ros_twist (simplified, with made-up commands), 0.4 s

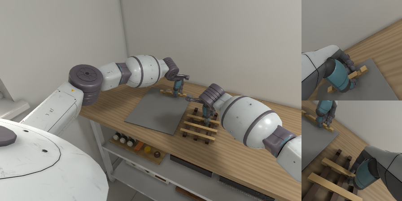R 897 -104 28, -1 -1 -100, 100 -3 -1, 2, tips 22 43 153, 24 74 154, 9 56 79. L 1070 121 32, 1 2 -100, -100 -6 -1, 28, tips 21 -34 153, 34 -82 155, 9 -82 155. Base. Camera 129 -189 710, 71 37 -60, 43 -90 -6

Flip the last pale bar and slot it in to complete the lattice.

right_twist: {linear: {x: 0.002, y: 0.000, z: -0.010}, angular: {x: 0.02, y: 0.00, z: 0.00}}
right_gripper: {position: 0.000}
right_thumb: {thumb_x: 0.000, thumb_y: 0.000, thumb_z: 0.000}
right_index: {index_x: 0.000, index_y: 0.000, index_z: 0.000}
right_middle: {middle_x: 0.000, middle_y: 0.000, middle_z: 0.000}
left_twist: {linear: {x: 0.000, y: 0.000, z: -0.001}, angular: {x: 0.00, y: 0.00, z: 0.00}}
left_gripper: {position: 0.028}
left_thumb: {thumb_x: 0.000, thumb_y: 0.000, thumb_z: 0.000}
left_index: {index_x: 0.000, index_y: 0.000, index_z: 0.000}
left_middle: {middle_x: 0.000, middle_y: 0.000, middle_z: 0.000}
cmd_vel: {linear: {x: 0.000, y: 0.000}, angular: {z: 0.000}}
